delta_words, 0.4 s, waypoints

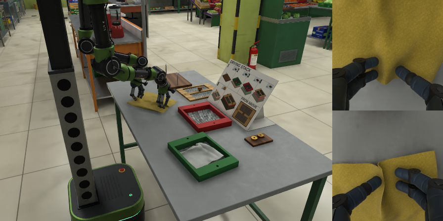R -22 730 1469, -2 100 -2, -53 -3 -85, 20, tips 0 -18 143, 12 19 145, -12 19 145. L -199 729 1586, 1 100 2, -53 3 -85, 26, tips 0 21 143, 12 -22 145, -12 -22 145. Base. Camera 746, -1 46 89, 100 1 0

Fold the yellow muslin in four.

R left 2 down 3 away 1 tipaway 0 open 1t500499501i500499502m500499501 L right 1 down 3 tipaway 0 close 3t500499501i500503501m500502501 B500500500
